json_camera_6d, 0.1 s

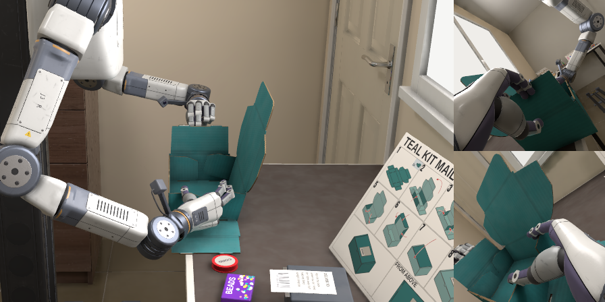R -56 93 1589, -7 -28 96, 99 -16 3, 77, tips 24 7 127, 24 98 126, 11 101 125, -10 41 60, -21 41 54. L -85 -44 1829, 4 85 -52, -7 52 85, 45, tips 15 -17 124, 24 -76 125, 6 -77 125, -10 -41 66, -22 -39 60. Base. Camera 720, 3 -94 -35
{"right": {"position": [-0.056, 0.093, 1.589], "rotation": [-0.148, -0.947, -0.286, 0.986, -0.163, 0.030], "gripper": 0.077, "thumb": [0.024, 0.007, 0.127], "index": [0.024, 0.098, 0.126], "middle": [0.011, 0.101, 0.125], "ring": [-0.010, 0.041, 0.060], "little": [-0.021, 0.041, 0.054]}, "left": {"position": [-0.085, -0.044, 1.829], "rotation": [-0.996, -0.003, -0.085, -0.074, 0.524, 0.849], "gripper": 0.045, "thumb": [0.015, -0.017, 0.124], "index": [0.024, -0.076, 0.125], "middle": [0.006, -0.077, 0.125], "ring": [-0.010, -0.041, 0.066], "little": [-0.022, -0.039, 0.060]}, "base": [0.000, 0.000, 0.000]}

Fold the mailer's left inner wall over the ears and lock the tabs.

{"right": {"position": [-0.057, 0.104, 1.589], "rotation": [-0.063, -0.959, -0.276, 0.995, -0.083, 0.062], "gripper": 0.083, "thumb": [0.015, 0.000, 0.126], "index": [0.024, 0.098, 0.126], "middle": [0.006, 0.099, 0.126], "ring": [-0.010, 0.041, 0.060], "little": [-0.020, 0.041, 0.054]}, "left": {"position": [-0.085, -0.043, 1.828], "rotation": [-0.996, -0.004, -0.085, -0.075, 0.523, 0.849], "gripper": 0.045, "thumb": [0.015, -0.017, 0.124], "index": [0.024, -0.077, 0.126], "middle": [0.006, -0.077, 0.125], "ring": [-0.010, -0.041, 0.066], "little": [-0.021, -0.039, 0.060]}, "base": [0.000, 0.000, 0.000]}
